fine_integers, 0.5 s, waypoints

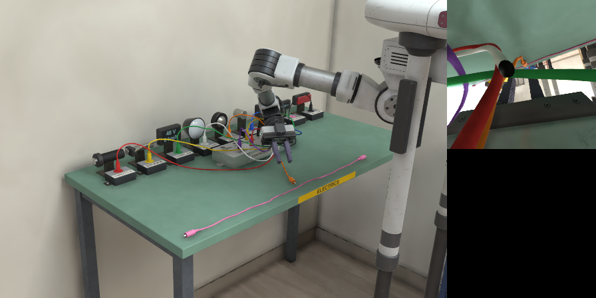R 589 32 56, -71 40 -58, -49 -87 0, 26. Base. Camera -478 1283 732, 68 -63 -37, -67 -74 1
58906,3193,5647,-25113,6610,13014,2643,0,0,0

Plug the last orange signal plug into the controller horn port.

53754,5181,1721,-25701,5441,13397,2643,9,0,0
